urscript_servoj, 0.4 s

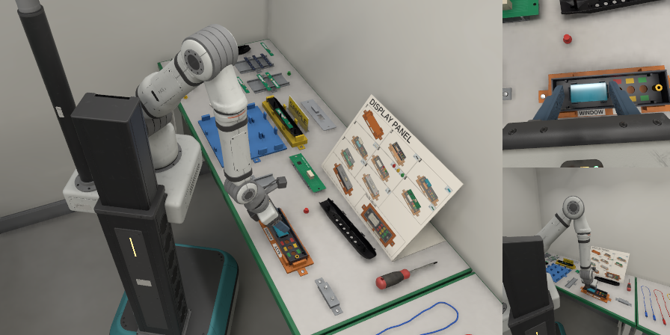R joints 121 37 136 107 30 12, -59 -401 57, 28 -45 -85, -85 -53 0, 67. Torso joints 543. Base. Camera -922 -448 1127, 70 11 -70, 15 -99 0
servoj([2.1141, 0.6457, 2.3822, 1.8678, 0.5167, 0.2066])
rq_move(100)
set_torso([0.543])
set_base([0.000, 0.000, 0.0000])

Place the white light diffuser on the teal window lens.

servoj([1.9265, 0.5490, 2.3890, 1.7534, 0.5308, 0.3021])
rq_move(74)
set_base([0.000, 0.000, -0.0004])
